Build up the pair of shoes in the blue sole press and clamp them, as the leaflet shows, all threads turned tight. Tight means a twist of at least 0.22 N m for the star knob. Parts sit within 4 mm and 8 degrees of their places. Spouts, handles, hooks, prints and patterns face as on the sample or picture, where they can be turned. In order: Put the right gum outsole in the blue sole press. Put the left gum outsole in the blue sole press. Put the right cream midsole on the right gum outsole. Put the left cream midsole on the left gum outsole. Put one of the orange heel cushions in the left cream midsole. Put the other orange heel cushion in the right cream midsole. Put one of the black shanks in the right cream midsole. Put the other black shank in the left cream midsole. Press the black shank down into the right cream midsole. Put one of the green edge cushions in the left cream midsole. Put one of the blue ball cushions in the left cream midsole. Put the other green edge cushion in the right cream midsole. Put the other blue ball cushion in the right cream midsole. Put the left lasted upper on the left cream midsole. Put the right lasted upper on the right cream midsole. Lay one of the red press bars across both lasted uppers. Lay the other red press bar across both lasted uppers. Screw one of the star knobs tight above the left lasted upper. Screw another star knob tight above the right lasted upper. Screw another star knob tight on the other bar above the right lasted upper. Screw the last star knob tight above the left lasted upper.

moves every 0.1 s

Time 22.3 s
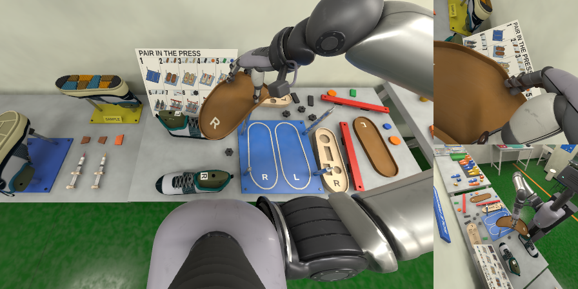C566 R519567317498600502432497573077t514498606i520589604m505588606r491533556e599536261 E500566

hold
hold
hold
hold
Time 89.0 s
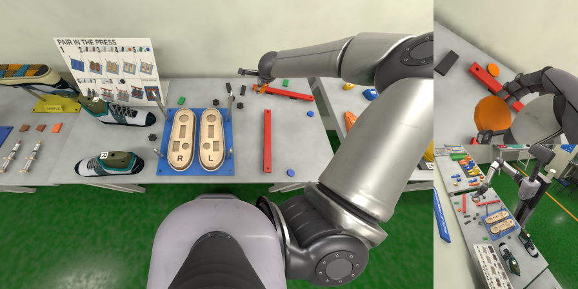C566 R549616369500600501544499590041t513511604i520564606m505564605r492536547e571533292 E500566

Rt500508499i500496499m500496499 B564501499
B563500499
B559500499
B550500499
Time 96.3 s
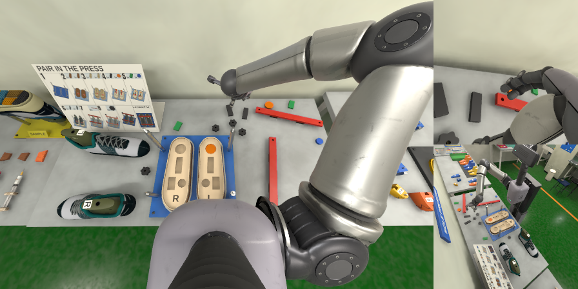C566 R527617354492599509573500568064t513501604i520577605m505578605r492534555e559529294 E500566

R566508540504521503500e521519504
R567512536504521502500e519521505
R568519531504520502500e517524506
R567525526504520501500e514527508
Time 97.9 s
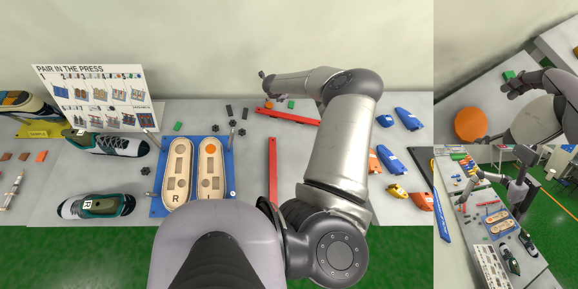C566 R574644376495597523598501518060t513504604i520576605m505576605r492534555e566556302 E500566

R495513501500516499500t500505500i500498500m500498500
R495519503500517499500t500499500
R496523504500512499500
R498524505501507500500
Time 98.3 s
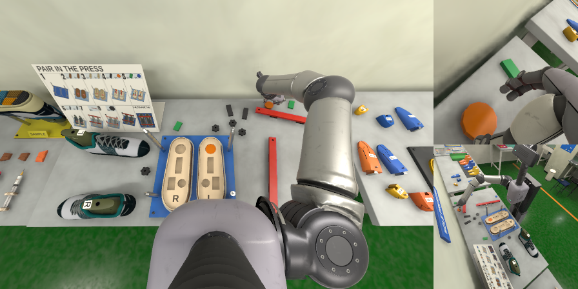C566 R573650377500597523600500502058t513504604i520575605m505575605r492534555e562563305 E500566

R499521504
R499516503
R499509502
hold
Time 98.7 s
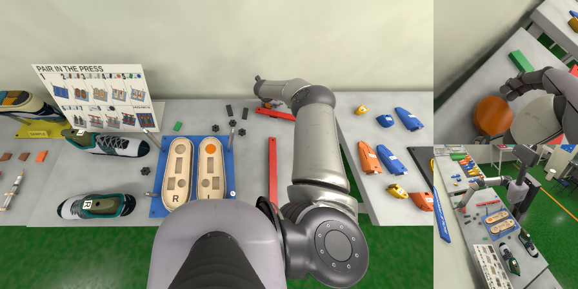C566 R573656378500597524600500500059t513504604i520575605m505575605r492534555e559570306 E500566

hold
hold
Rt500504500i500496500m500496500
Rt500505500i500495500m500495500
Rt500505500i500495500
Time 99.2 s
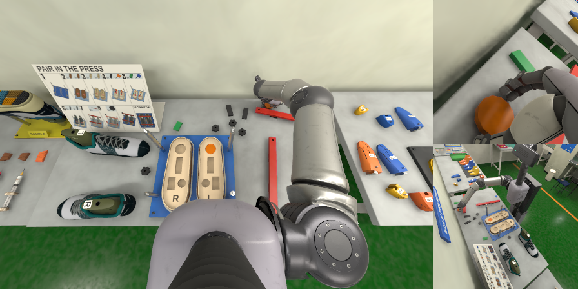C566 R573656378500597524600500500054t513506604i520572605m505574605r492534555e558570306 E500566

Rt500505500i500495500m500495500
Rt500504500i500495500m500495500
Rt500504500i500495500m500495500
Rt500504500i500495500m500495500
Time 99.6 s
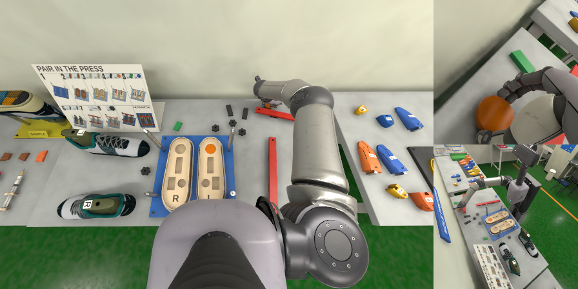C566 R573656378500597524600500500045t513510605i520567605m506569605r492534555e558570306 E500566

Rt500499500i499500500
Ri500501500m500495501
Rt500501500i500499500m500500501
Rt500507500i500496500m500499500
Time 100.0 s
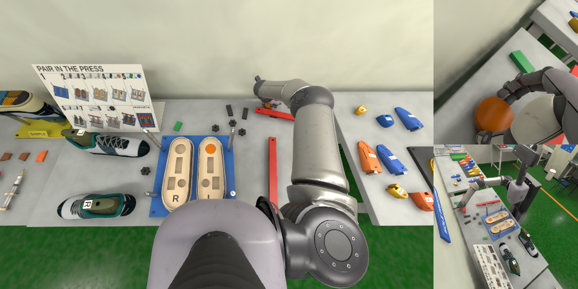C566 R573656378500597524600500500044t513510605i520566606m506567605r492534555e558570306 E500566

Rt500511499i500494499m499497499r500500498
R499499499t500513499i499494499m499496499
R499491499m499495499r500500497
R499481499500499500500t501512498i499493499m500494499e508486498
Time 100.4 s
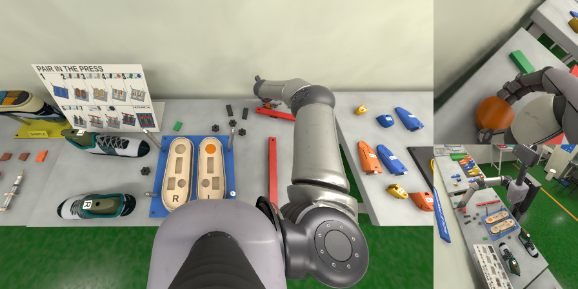C566 R573655378500597524600500500041t512512605i520565605m505566605r492534553e559569306 E500566

R496466497500496500500r500500498e515471494
R490454494500491500500r500500498
R477444486500485500500
R464440477500480500500r500500498
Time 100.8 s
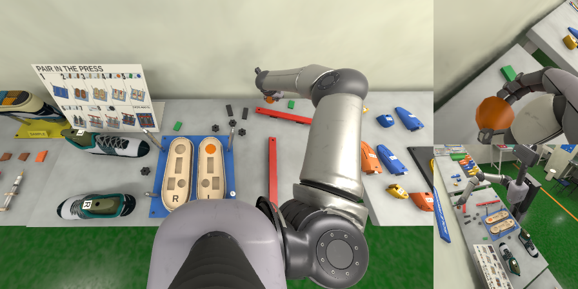C566 R569640376497597524599500512040t513513604i520565605m505566605r492534550e563557303 E500566

R451443469500475500500
R443450464500473500500r500500498e510447475
R437460461499471500500e505457477
R434468459499471500500e501465480
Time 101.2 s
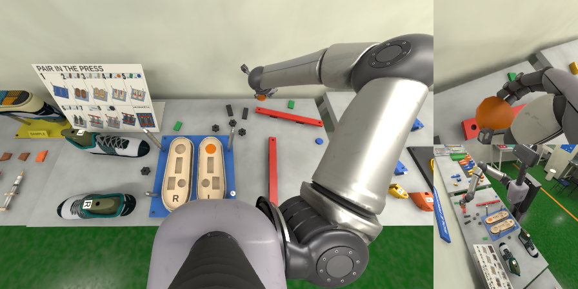C566 R550623364490597522591500542040t513513604i520565605m505566605r492534548e567537296 E500566

R431475458499470500500r500501499e495470484
R429480457500470500500e491475488
R428486457500470500500e487480492
R428490457500470500500e483485496
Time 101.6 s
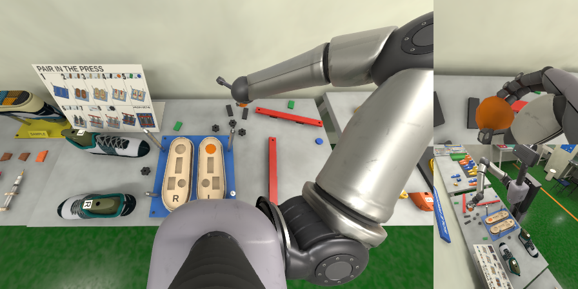C566 R525617350483597517570499571040t513513604i520565605m505566605r492535548e564528291 E500566

R428494457500470500500r499501499
R428497456500470500500
R428502456499470500500
R428506456499470500500
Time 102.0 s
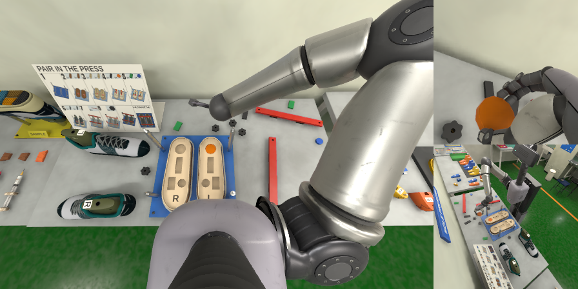C566 R501616335479597510541499591040t513513604i520565605m505566605r491536547e555524292 E500566

R429511457499470501500
R430515458500470501500
R431522459500470501500
R434529460500470500500
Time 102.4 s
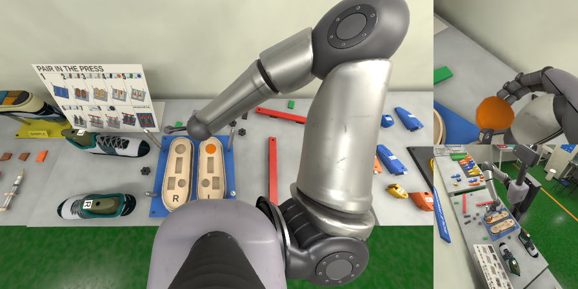C566 R477622321476597502506499600040t513513604i520565605m505566605r491536547e542527296 E500566

R441539465499471500500
R451546471500474501500
R468547481500480501500
R483542489500487501500
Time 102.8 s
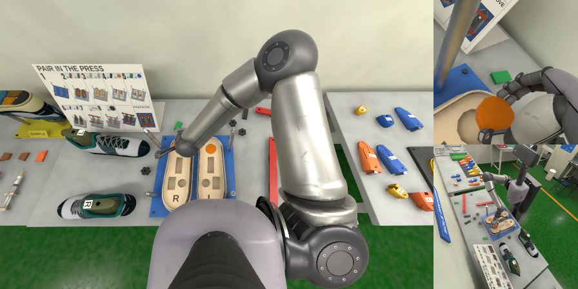C566 R461637312476597495478500597040t513513604i520565605m505566605r491536547e528539301 E500566

R494528496
R498514498
hold
R500500499500500500500
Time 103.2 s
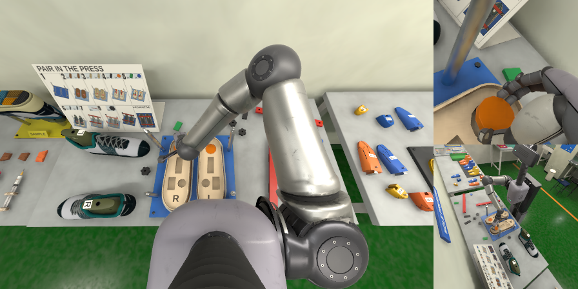C566 R460643311476597494474500597040t513513604i520565605m505566605r491536547e526545304 E500566

hold
R500500500
R500503501
R501507501500499500500
R501509501
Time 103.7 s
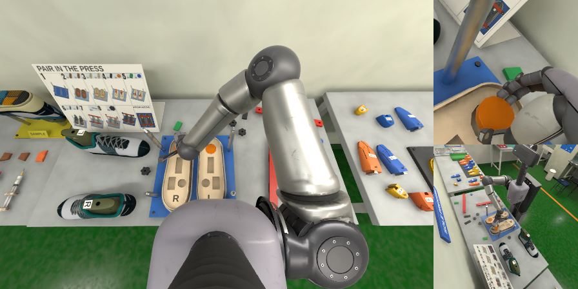C566 R460644311476597494474500597040t513513604i520565605m505566605r491536547e526546304 E500566

R500509500
R500506500
hold
hold
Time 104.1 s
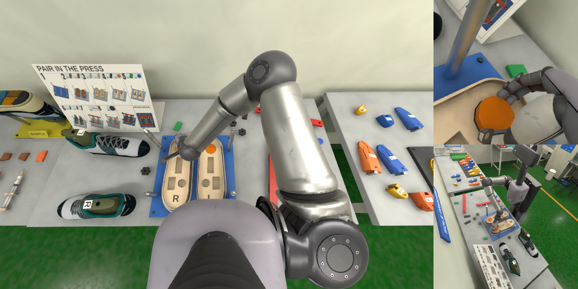C566 R460646311476597493473500596040t513513604i520565605m505566605r491536547e526548305 E500566

hold
R499500500t500508499i500495499m500496499
Rt500503500i500498500m500498500
Rt500499500i500501500m500501500
Rt500498500i500503500m500502500
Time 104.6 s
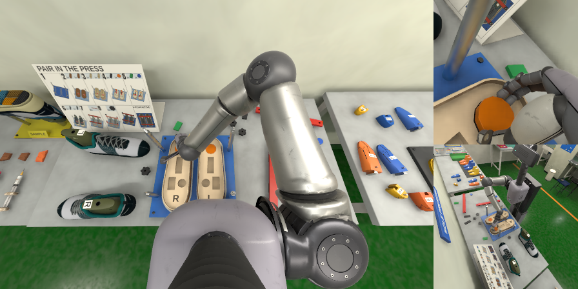C566 R460646312476597494473500596043t513511604i520566605m505567605r491536547e526548305 E500566

Rt500497500i500504500m500504500
R500499499t500496500i500504500m500505500
R500491499t500495500i500505500m500507500r500499504
R500479499t500497500i500504500m500506500r501498505
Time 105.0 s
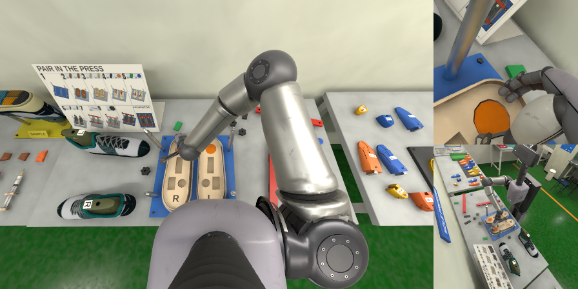C566 R460645311476597494473500596053t512506604i520571605m505573605r491535549e526548304 E500566

R500461500m500502500r501498507
R502448501
R508439505m500499500r500500503e522448477
R517438510e530446472
